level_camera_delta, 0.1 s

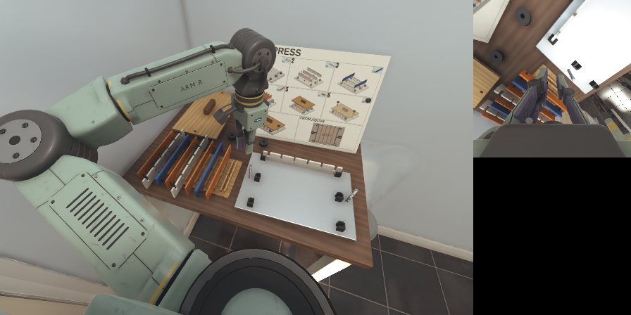R 28 395 382, 0 100 0, 46 0 -89, 16. Base. Head 14 50. Camera 1344, 0 76 65, 100 0 0

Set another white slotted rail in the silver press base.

R462500500500480501500 B500500500
